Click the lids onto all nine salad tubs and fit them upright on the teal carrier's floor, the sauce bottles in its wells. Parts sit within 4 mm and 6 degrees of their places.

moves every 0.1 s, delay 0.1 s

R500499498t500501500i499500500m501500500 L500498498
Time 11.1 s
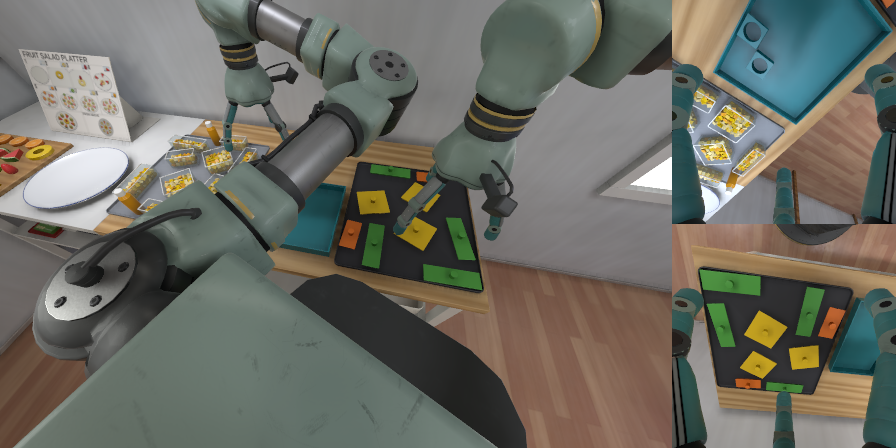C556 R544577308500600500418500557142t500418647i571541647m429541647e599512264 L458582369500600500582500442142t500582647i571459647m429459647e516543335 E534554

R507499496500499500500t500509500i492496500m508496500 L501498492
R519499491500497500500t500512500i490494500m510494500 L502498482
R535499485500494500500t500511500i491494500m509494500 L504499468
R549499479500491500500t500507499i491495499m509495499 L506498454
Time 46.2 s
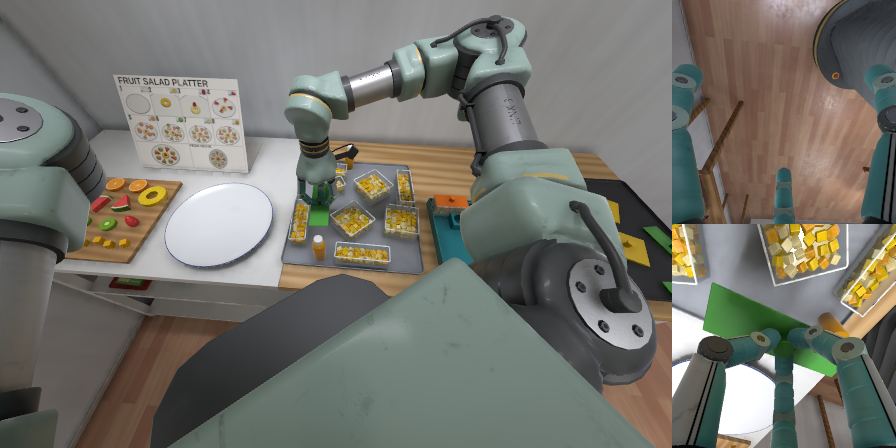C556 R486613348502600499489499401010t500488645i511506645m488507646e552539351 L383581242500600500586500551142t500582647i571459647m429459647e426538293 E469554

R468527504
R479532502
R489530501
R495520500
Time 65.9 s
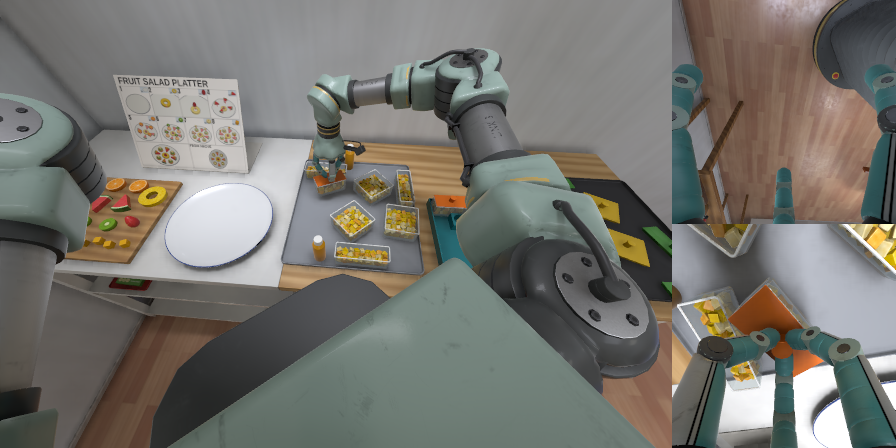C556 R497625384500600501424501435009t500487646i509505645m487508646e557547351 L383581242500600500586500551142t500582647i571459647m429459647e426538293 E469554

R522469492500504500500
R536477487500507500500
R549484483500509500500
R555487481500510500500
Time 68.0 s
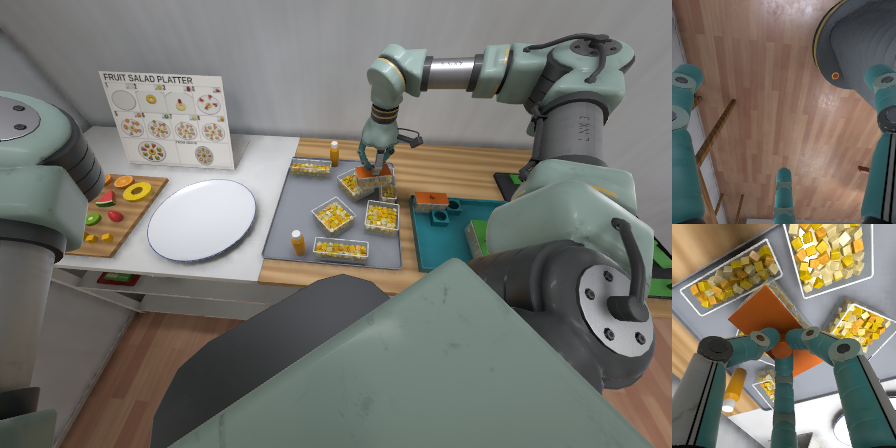C556 R529610374501600502413501451009t500487646i509505645m487507646e591541339 L384581241500600500586500551142t500582647i571459647m429459647e427538293 E469554

B459460501
B464465501
B471472500
B481481500
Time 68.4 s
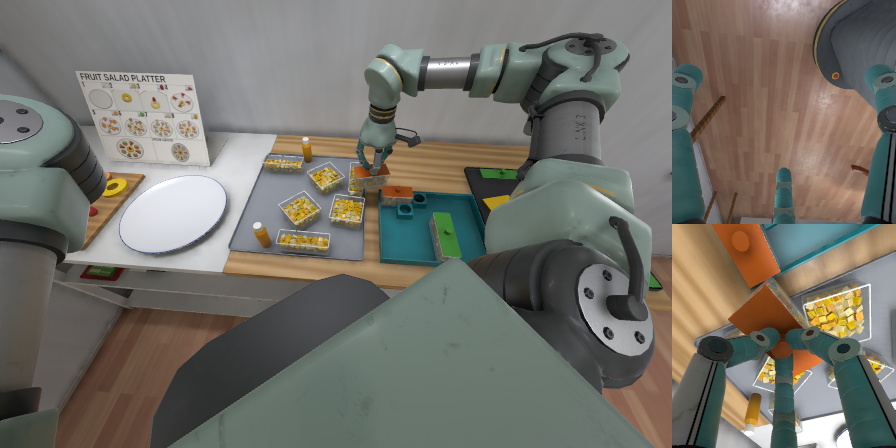C556 R527610374500600502413501451009t500487646i509505645m487507646e589541340 L382581242500600500586500551142t500582647i571459647m429459647e425539293 E469554

B491491500
hold
hold
hold
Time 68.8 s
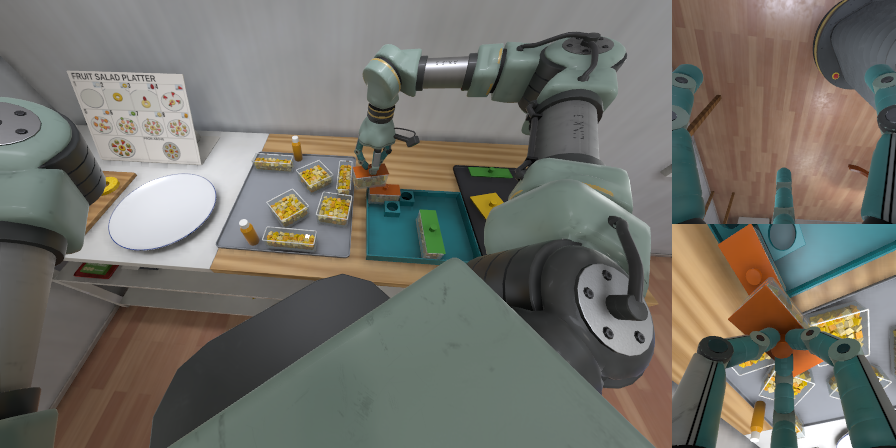C556 R527610375500600502413501451009t500487646i509505645m487507646e587541341 L381581242500600500586500551142t500582647i571459647m429459647e423539293 E469554

hold
hold
hold
hold
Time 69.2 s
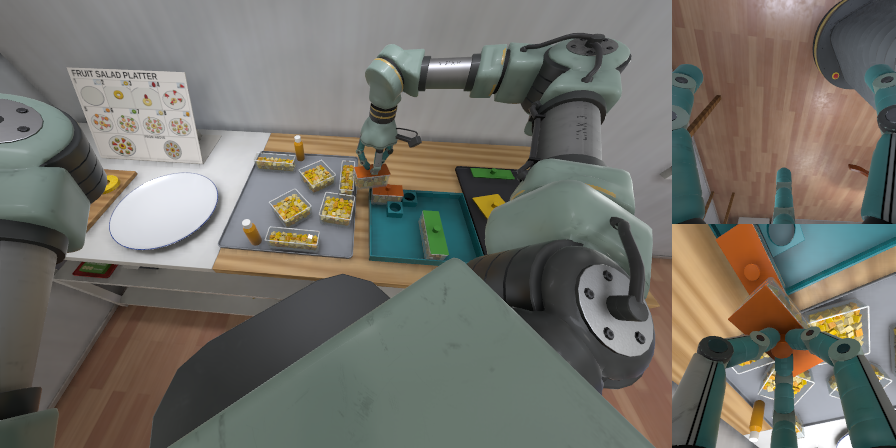C556 R529610374501600502413501451009t500487646i509505645m487507646e590541340 L383581242500600500586500551142t500582647i571459647m429459647e426538293 E469554

hold
hold
hold
Ri476487482m524483482
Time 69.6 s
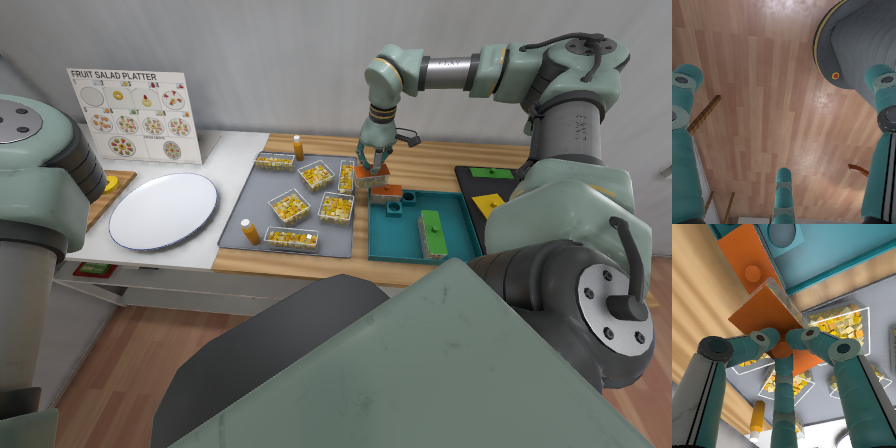C556 R528610374501600502413501451009t500487646i509505645m487507646e589541340 L383581242500600500586500551142t500582647i571459647m429459647e426539293 E469554

hold
R504497497500501500500
R512495494500502500500
R525494490500505500500
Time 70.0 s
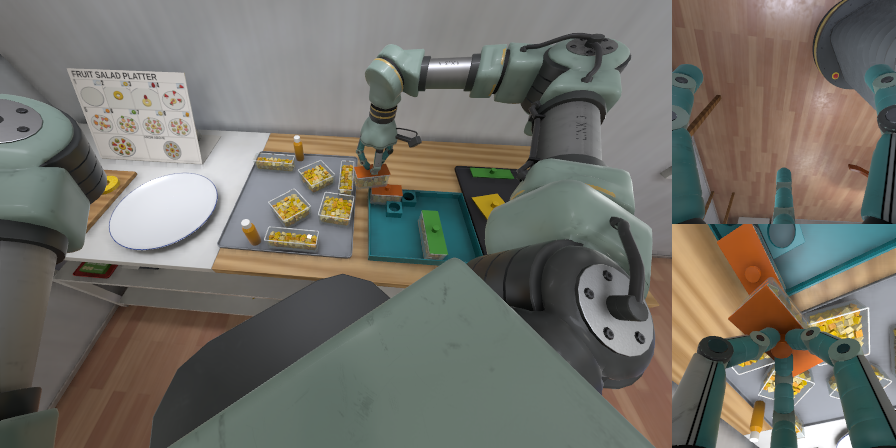C556 R528610374501600502413501451009t500487646i509505645m487507646e589541340 L383581242500600500586500551142t500582647i571459647m429459647e426539293 E469554

R539495486501507500500
R549497483501509500500
R554499482500510499500
R555501481500510499500
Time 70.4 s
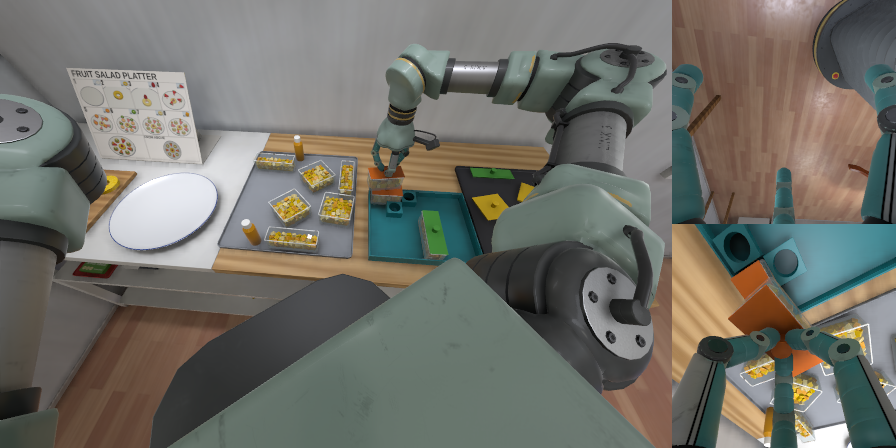C556 R543609369501600502409501459009t500487646i509505645m487507646e604544330 L383581242500600500586500551142t500582647i571459647m429459647e426539293 E469554

R553503482500510499500
R548507483500509500500
R541510485500508500500
R531513489500506499500
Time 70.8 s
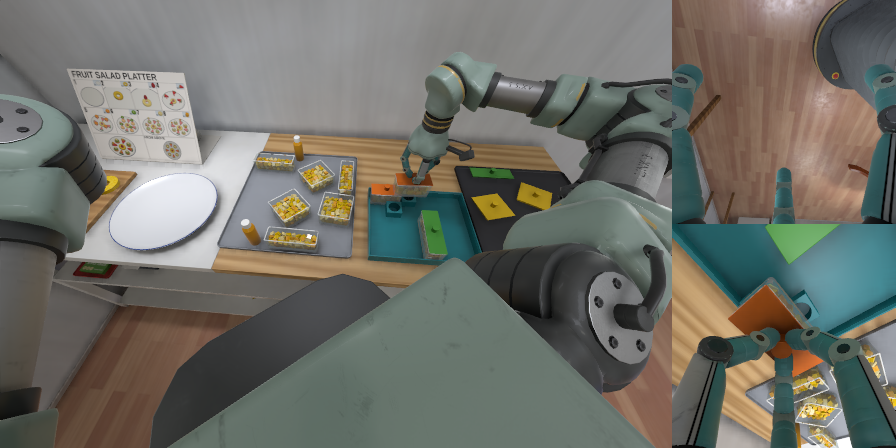C556 R559611364501600502405502469009t500487646i509505645m487507646e614550320 L383581242500600500586500551142t500582647i571459647m429459647e425539293 E469554

R520514492500504499500
R510511495
hold
hold
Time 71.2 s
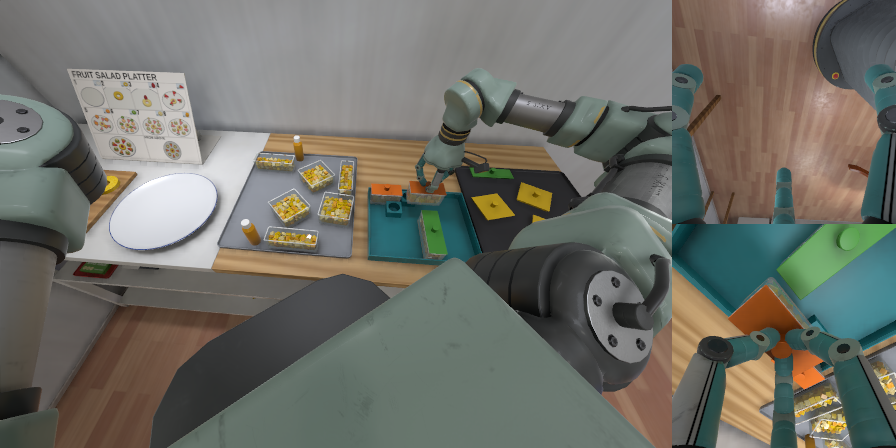C556 R567616361502600502403502475009t500487646i509505645m487507646e619554313 L383581242500600500586500551142t500582647i571459647m429459647e425539293 E469554

hold
R499500499
R498503499501499500500
R498508499
